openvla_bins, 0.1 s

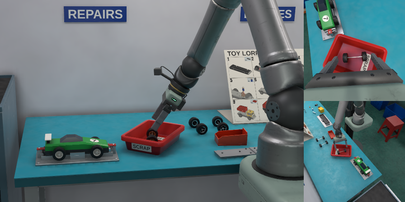R 13 67 1579, -55 81 23, 2 -26 96, 103. Base. Camera 562, 2 -96 -26

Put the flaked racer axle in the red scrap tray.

133 116 125 128 128 128 255 128 128 128
